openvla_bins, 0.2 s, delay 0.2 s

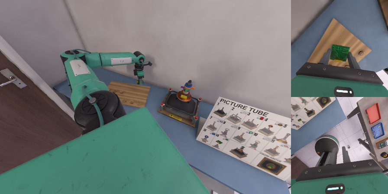R 494 297 138, 1 68 73, 65 55 -52, 18. L -46 -131 827, 1 68 73, 23 71 -66, 55. Base. Head 59 47. Camera 644, 0 -68 -73

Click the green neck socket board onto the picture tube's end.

128 128 128 128 128 128 42 156 127 102 128 115 114 104 128 128 128 128 128
